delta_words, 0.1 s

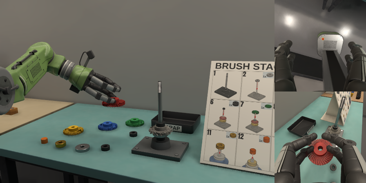R -80 192 809, 87 50 2, 3 -1 -100, 9, tips 18 -14 144, 18 11 143, -18 22 146, -18 -23 146. L -664 193 651, 0 100 0, 99 0 -11, 126, tips 18 74 147, 18 -74 147, -18 -74 147, -18 74 147. Base. Camera 360, -1 23 97, 100 4 0

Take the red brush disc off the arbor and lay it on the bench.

R left 29 down 37 away 15 ccw 1 tipleft 1 close 1t500499500i500500500m500488496r500512496 L right 0 tipaway 0 B500500500
